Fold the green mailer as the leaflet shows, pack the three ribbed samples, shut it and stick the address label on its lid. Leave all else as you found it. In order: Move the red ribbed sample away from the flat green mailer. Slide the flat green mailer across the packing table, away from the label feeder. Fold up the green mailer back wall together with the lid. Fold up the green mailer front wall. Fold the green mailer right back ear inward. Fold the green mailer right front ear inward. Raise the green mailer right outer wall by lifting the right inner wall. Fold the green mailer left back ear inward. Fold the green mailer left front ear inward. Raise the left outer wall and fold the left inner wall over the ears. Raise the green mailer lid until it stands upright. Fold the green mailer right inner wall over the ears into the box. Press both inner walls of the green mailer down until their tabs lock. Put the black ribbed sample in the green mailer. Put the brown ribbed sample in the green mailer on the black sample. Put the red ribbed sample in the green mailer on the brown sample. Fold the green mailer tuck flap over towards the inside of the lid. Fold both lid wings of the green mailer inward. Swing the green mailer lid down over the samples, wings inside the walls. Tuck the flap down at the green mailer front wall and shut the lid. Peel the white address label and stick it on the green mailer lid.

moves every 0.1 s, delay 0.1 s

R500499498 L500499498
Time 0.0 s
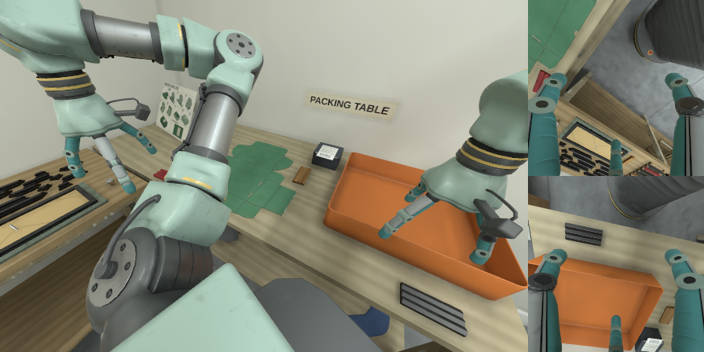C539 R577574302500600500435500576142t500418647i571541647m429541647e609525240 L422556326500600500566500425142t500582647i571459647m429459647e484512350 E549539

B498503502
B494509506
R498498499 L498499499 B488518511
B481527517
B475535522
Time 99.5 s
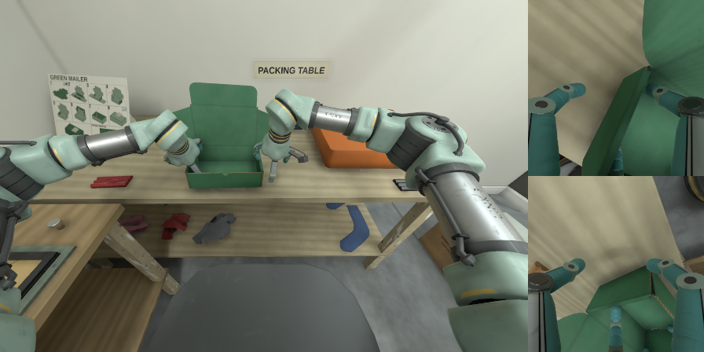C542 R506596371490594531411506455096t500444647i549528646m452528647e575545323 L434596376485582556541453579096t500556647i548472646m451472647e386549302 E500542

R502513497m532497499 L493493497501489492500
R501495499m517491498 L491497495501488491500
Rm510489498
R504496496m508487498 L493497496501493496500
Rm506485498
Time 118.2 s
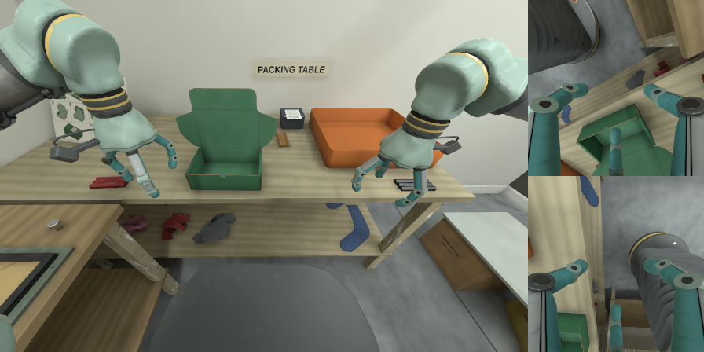C542 R569576324496600502453500411089t500447647i546526647m454526647e627531283 L436566322500600500400500500089t500552647i546474647m455474647e379534292 E500542

hold
hold
B502501500
R500499499 B510504500
B523509501
B534514501
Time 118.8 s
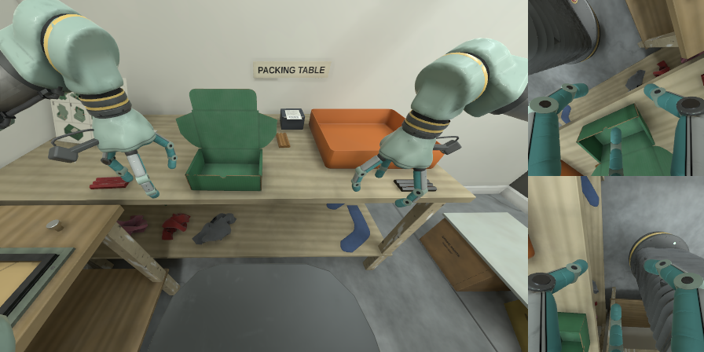C542 R569575325496600503453501412089t500447647i546526647m454526647e626531287 L436565323500600501400500500089t500552647i546474647m455474647e377534295 E500542

B540516501
B539516501
B531512502
B517507501
hold
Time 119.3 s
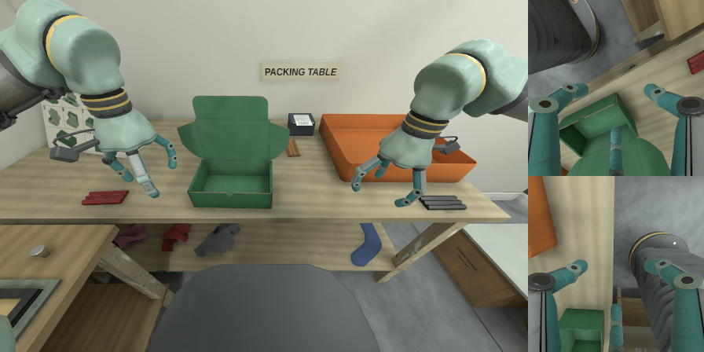C542 R569576323497600502454500411089t500447647i546526647m454526647e628531280 L436567321500600500400500500089t500552647i546474647m455474647e379533289 E500542

L503496493
hold
hold
hold
hold
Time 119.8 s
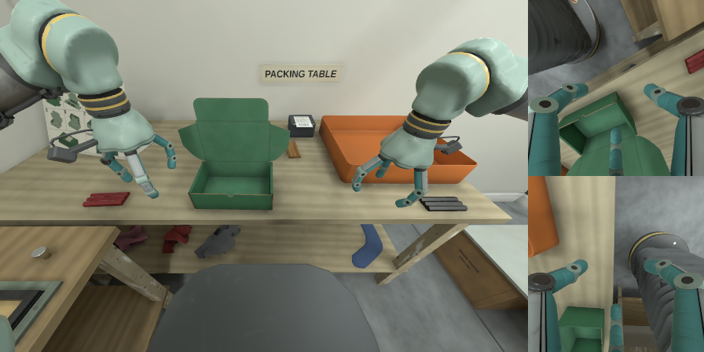C542 R569576325496600502453500412089t500447647i546526647m454526647e627531283 L436566322500600500400500500089t500552647i546474647m455474647e379534292 E500542

hold
hold
hold
hold
hold
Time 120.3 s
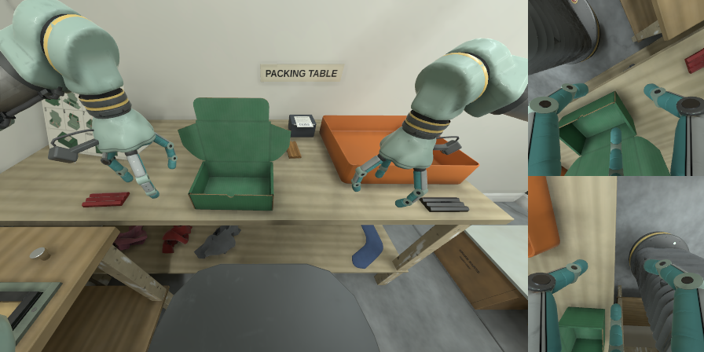C542 R569576324496600503453500412089t500447647i546526647m454526647e627531283 L436566322500600500400500500089t500552647i546474647m455474647e379534292 E500542

R529501502500494499500
R558503505500489499500
R582505507500485499500
R590506507499484499500
R592506508499483498500
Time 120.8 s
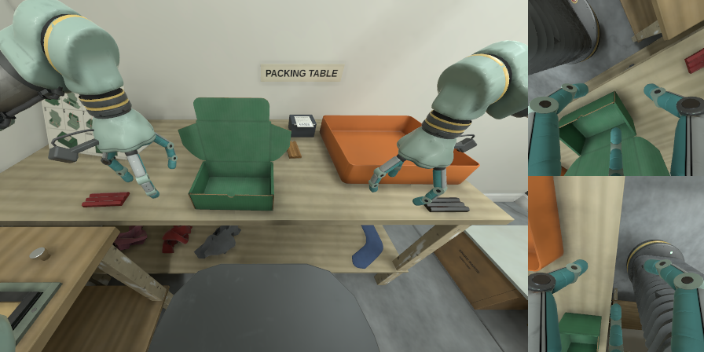C542 R587577326497600502464501407089t500447647i546526647m454526647e634534271 L436566322500600500400500500089t500552647i546474647m455474647e379534292 E500542

R592506508499482498500
R591506509500482497500
R591506508500482497500
R592506508500483497500
R587505508500484497500
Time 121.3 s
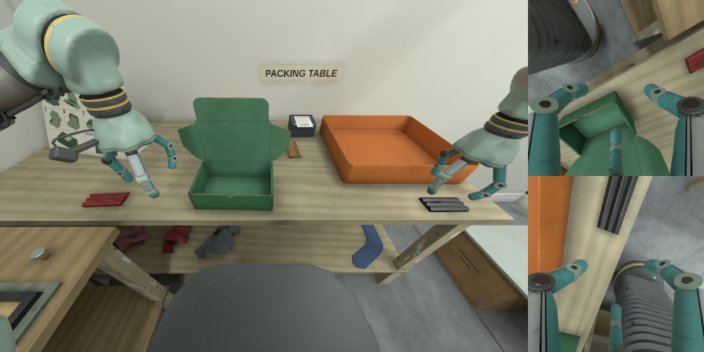C542 R624580331498600500488500401089t500447647i546526647m454526647e639537263 L436566322500600500400500500089t500552647i546474647m455474647e378534292 E500542

R563503505500488498500
R534500502
hold
hold
hold
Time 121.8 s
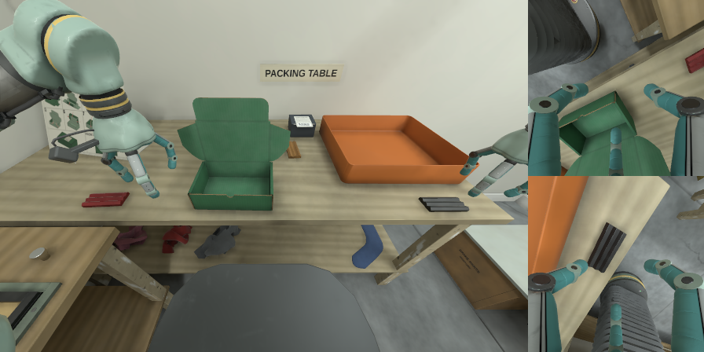C542 R644582332499600500501500400089t500447647i546526647m454526647e638536263 L436566322500600500400500500089t500552647i546474647m455474647e378534292 E500542

hold
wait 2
R498498500
hold
hold
R498498499
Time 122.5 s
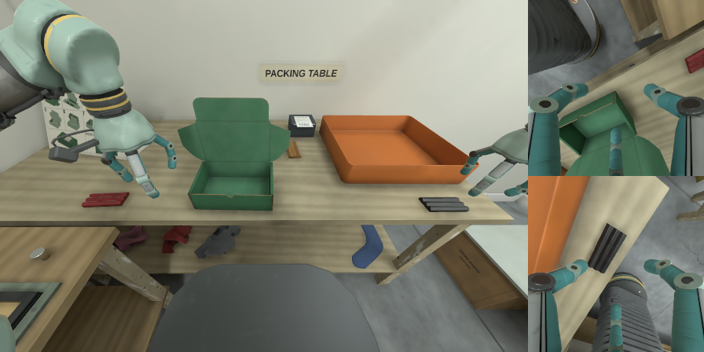C542 R644581333500600500501500400089t500447647i546526647m454526647e638536264 L436566322500600500400500500089t500552647i546474647m455474647e378534292 E500542

hold
hold
hold
R499516503
R500534508
R500550511
